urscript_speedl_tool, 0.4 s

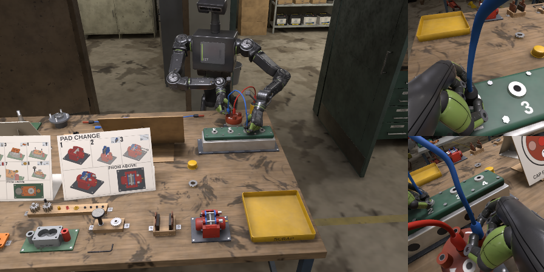R 147 996 1744, 58 63 -52, -66 -1 -75, 3, tips 22 36 104, 19 62 106, 6 45 63, -10 43 56, -22 42 50. L 220 1002 1566, -56 83 -8, -10 3 99, 6, tips 21 -34 104, 18 -63 106, 6 -46 62, -10 -43 56, -22 -42 51. Base. Camera 1106, 0 55 83, 100 0 0

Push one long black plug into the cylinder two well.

speedl(in_tool([0.031, 0.003, -0.022, 0.00, 0.00, 0.00]), a=5) # right
rq_move(254) # right
set_thumb([0.000, 0.000, 0.000]) # right
set_index([0.000, 0.000, 0.000]) # right
set_middle([0.000, 0.000, 0.000]) # right
set_ring([0.000, 0.000, 0.000]) # right
set_little([0.000, 0.000, 0.000]) # right
speedl(in_tool([0.026, -0.005, -0.038, 0.00, 0.00, 0.00]), a=5) # left
rq_move(255) # left
set_thumb([0.000, 0.000, 0.000]) # left
set_index([0.000, 0.000, 0.000]) # left
set_middle([0.000, 0.000, 0.000]) # left
set_ring([0.000, 0.000, 0.000]) # left
set_little([0.000, 0.000, 0.000]) # left
set_base([0.000, 0.000, 0.000])
